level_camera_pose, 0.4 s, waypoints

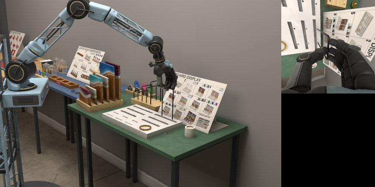R 159 583 2058, 27 93 24, 71 -36 61, 0, tips 0 -13 175, 30 11 178, 0 11 178, -30 11 178. Base. Camera 812, 0 29 96, 100 0 0
R540646764527593524571464561000t500500500i500500500m500500500r500500500 B500500500

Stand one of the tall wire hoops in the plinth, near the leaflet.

R539649764t500519491i500489496m500491497r500489495
